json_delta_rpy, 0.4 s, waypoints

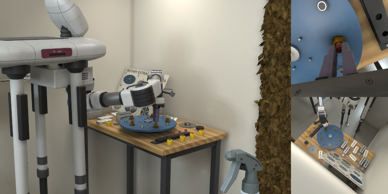R 605 -146 86, 0 0 -100, -40 -91 0, 10. Base. Camera -824 -1472 595, 70 69 -20, 70 -71 1

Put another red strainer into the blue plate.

{"arm": {"position": {"x": -0.1, "y": 0.1, "z": -9.3}, "rotation": {"roll": -0.2, "pitch": 0.0, "yaw": 0.0}, "grip": 0.00}, "base": {"forward": 0.0, "left": -0.2, "turn_left": 0.0}}
